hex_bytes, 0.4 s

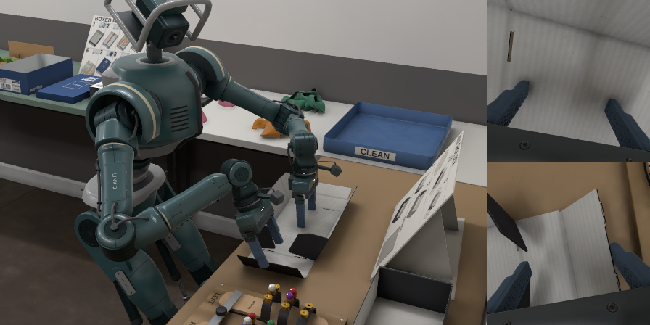R 82 791 1305, 41 90 -13, -35 2 -94, 101. L 196 839 1581, 9 100 -4, -35 0 -94, 99. Base. Camera 853, 1 40 92, 100 -2 0

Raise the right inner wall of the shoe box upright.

8677577508187FA7F5852800800800800800800181800800800
